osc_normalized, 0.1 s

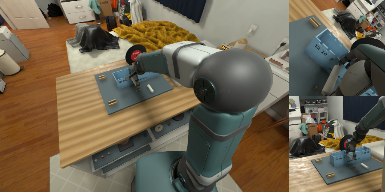R 539 206 118, 2 -3 -100, 91 41 1, 61, tips 15 -4 125, 15 100 125, 7 44 67. Base. Camera 15 170 628, 62 -3 -78, -4 -100 0

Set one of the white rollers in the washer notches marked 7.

[0.114, 0.064, 0.012, 0.000, 0.000, 0.000, 0.04, 0.000, 0.000, 0.000, 0.000, 0.000, 0.000, 0.000, 0.000, 0.000, 0.000, 0.000, 0.000]
